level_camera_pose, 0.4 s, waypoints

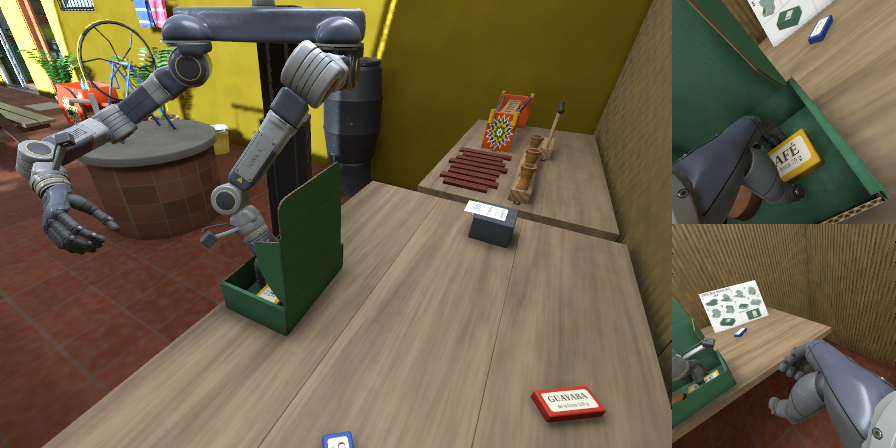R -482 383 563, 76 65 -1, 7 -9 -99, 42, tips 15 19 124, 21 75 125, 4 75 125, -12 76 122, -28 78 109. L -129 534 551, 0 100 0, -89 0 46, 71, tips 15 -4 125, 21 -89 125, 4 -90 126, -12 -90 122, -28 -92 108. Base. Camera 1334, 1 53 85, 100 -1 0
R380596391576565499507491401042t500500500i500500500m500500500r500500500l500500500 L468633388500600500411500546071t500500500i500500500m500500500r500500500l500500500 B500500500

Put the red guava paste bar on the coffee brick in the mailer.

Ri500501500l500500501 L466613389500600500411500546074t500502500i500498500m500498500r500498500l500499500
